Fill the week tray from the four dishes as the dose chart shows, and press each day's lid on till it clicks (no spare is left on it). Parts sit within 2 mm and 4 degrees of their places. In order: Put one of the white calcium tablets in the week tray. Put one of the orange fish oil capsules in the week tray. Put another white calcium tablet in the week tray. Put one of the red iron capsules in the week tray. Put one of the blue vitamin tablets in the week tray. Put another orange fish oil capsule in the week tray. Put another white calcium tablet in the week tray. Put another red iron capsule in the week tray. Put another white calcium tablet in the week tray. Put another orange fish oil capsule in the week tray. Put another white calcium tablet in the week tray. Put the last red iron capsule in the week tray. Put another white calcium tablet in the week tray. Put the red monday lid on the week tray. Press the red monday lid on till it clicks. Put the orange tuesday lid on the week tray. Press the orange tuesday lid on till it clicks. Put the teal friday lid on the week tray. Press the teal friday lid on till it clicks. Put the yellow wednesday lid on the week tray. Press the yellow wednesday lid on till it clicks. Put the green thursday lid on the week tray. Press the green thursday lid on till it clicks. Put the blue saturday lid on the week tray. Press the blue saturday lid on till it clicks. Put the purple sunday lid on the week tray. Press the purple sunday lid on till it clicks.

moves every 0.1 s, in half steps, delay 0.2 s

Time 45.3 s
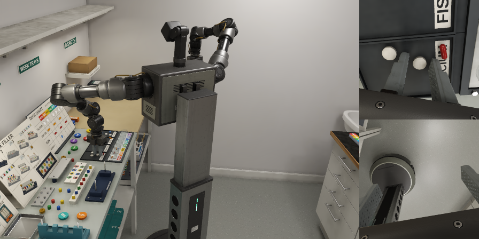C524 R533661815500600500581500558110e580573778 L389753680500600500593500463029e357645643

L502498499500500500484
hold
L500500500
hold
hold
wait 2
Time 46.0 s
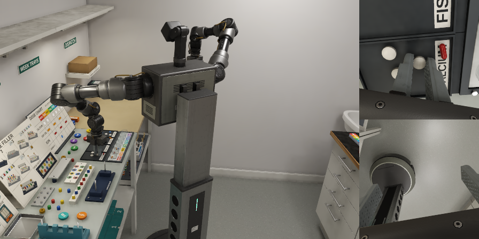C524 R533661815500600500581500558110e580573778 L389753680500600500593500463017e357645643

hold
L501484502
L506466508
L523460536
L541466567
L555474590e530490610
L559482594e537492612
L563488590
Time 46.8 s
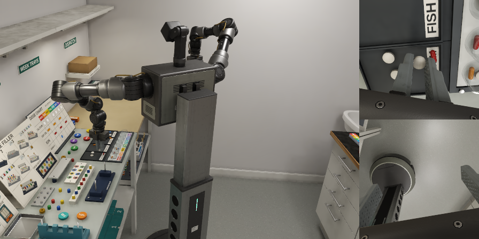C524 R532660815500600500581500558110e580573778 L393747686500600501593500463017e358642650

L567490579
L574494563
L575500542
L559508526
L536514514
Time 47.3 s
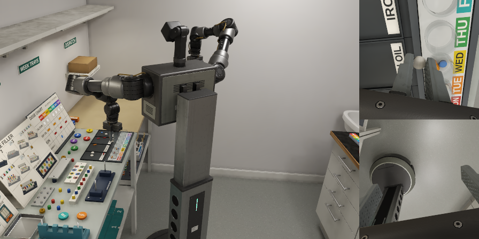C524 R533661815500600500582500558110e580573777 L409743708500600500593500463017e368642676

L515512506
hold
hold
hold
hold
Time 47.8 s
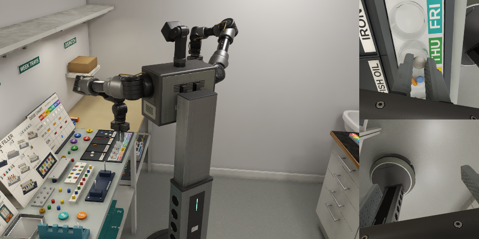C524 R533661815500600500581500558110e580573778 L418745712500600500593500463017e374646683

L500500500500500500510
L500500500500500500508
hold
hold
hold
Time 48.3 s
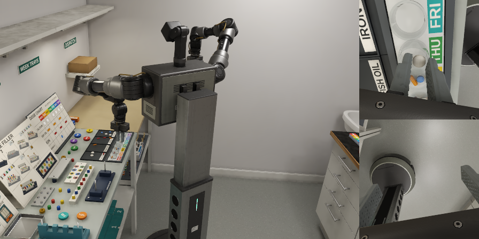C524 R533661815500600500581500558110e580573778 L418745712500600500593500463025e373646683

hold
hold
hold
hold
L496492501500500500493
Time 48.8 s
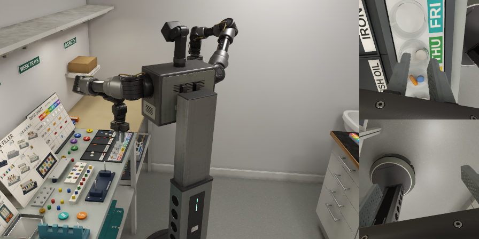C524 R533661815500600500581500558110e580573778 L418745712500600500593500463025e373646683

L487484506500502500500
L464486520500512500500
L441494532500524500500
L421500540500534500500e487476488
L412502545500542500500e489476491
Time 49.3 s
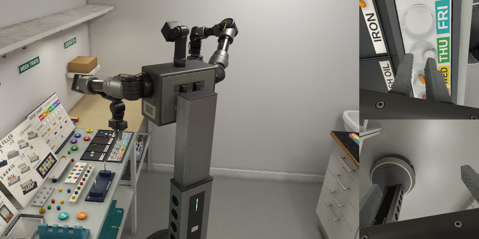C524 R533661815500600500581500558110e580573778 L413743714500600500591500458018e372643682

L410504545500546500500e495480497
L412504545500546500500e500484503
L414504544500548500500
L420504542500546500500
L435504534501540502500
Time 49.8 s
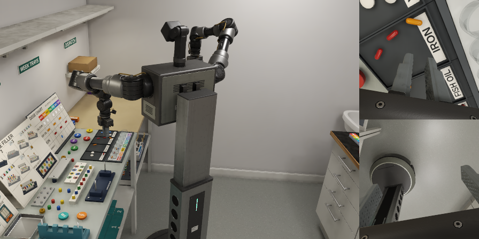C524 R532661815500600500581500558110e580573778 L391744725500600500569499428018e370638680

L451502526501534502500
L476502512501520502500
L493500504
L500500500
hold
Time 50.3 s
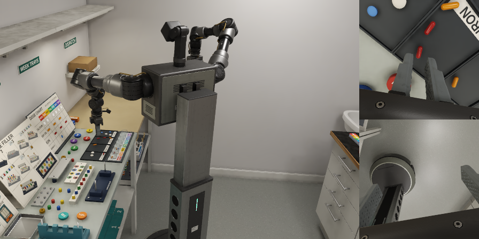C524 R533661815500600500581500558110e580573778 L378745732500600500547500412018e372637684

hold
L500518500500498500500
L502536499500496500500
L502540499
L500530500
L500520500
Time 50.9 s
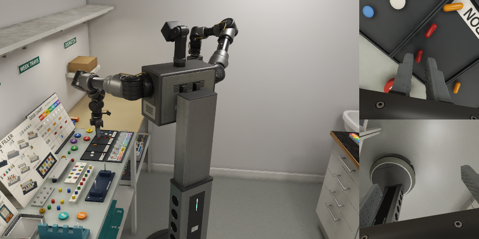C524 R533661815500600500581500558110e580573778 L378749731500600500548500412018e373639684

L500512500
hold
hold
L499500498500500500489
hold
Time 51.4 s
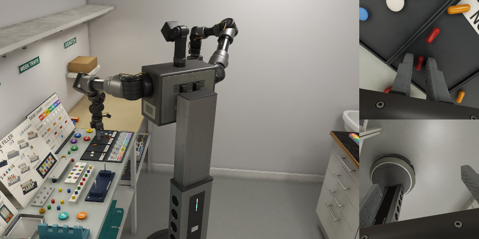C524 R533661815500600500581500558110e580573778 L378753732500600500548500412018e374643685

hold
hold
hold
L502500499500500500497
hold
hold
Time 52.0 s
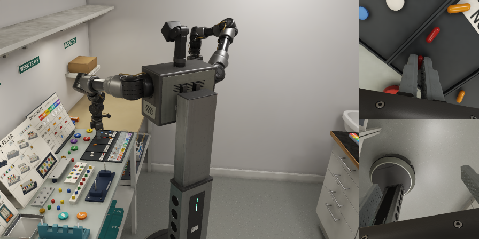C524 R533661815500600500581500558110e580573778 L378753732500600500548500412006e374643685

hold
L500484500
L507468496500496500500
L531462481500482500500
L561466464500466500500
L581474453500450500500
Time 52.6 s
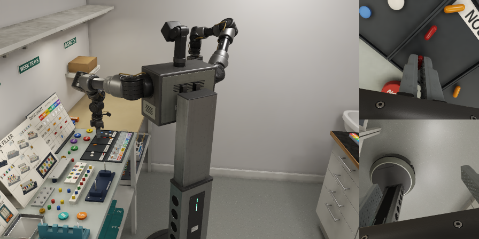C524 R533661815500600500581500558110e580573778 L379749731500600500550500413006e373641684

L586482450499440498500
L588488449499434498500
L585488452500434500500e502514499
L580494456500434500500e507516505
L573500459499434498500e509520508
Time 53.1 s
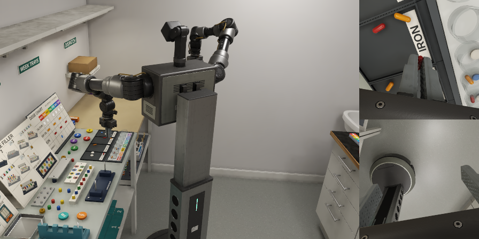C524 R533661815500600500581500558110e580573778 L400744719500600500584500446006e370640679

L552508472499442498500
L530514483500454500500
L512512492500472500500
hold
hold
